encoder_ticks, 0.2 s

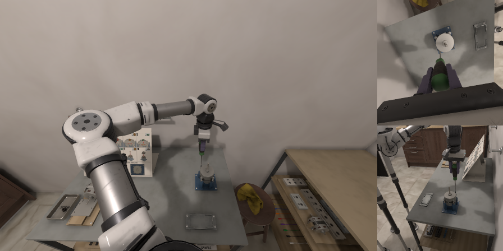R joints -32 112 89 108 69 84 -146, 667 -189 268, 0 0 -100, -95 32 0, 29. Torso joints 659. Base. Camera 255 -20 707, 79 -19 -58, -23 -97 0
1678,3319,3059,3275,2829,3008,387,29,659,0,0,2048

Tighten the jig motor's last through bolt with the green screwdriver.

1677,3341,3081,3279,2815,2980,184,0,659,0,0,2048
